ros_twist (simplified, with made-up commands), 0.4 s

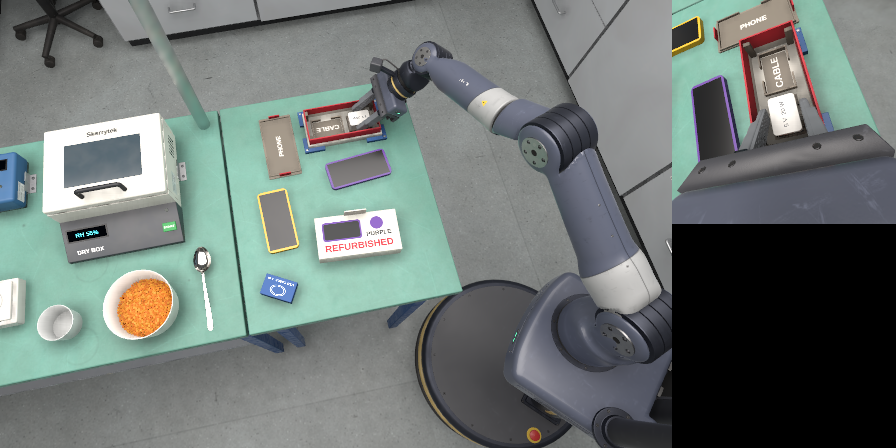R 755 -154 31, 47 49 -73, 72 -70 0, 45. Base. Camera 454 383 977, 19 -27 -94, -83 -56 -1

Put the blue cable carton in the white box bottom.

twist: {linear: {x: -0.006, y: 0.043, z: 0.099}, angular: {x: 0.07, y: -0.10, z: -0.04}}
gripper: {position: 0.051}
cmd_vel: {linear: {x: 0.000, y: 0.000}, angular: {z: 0.000}}
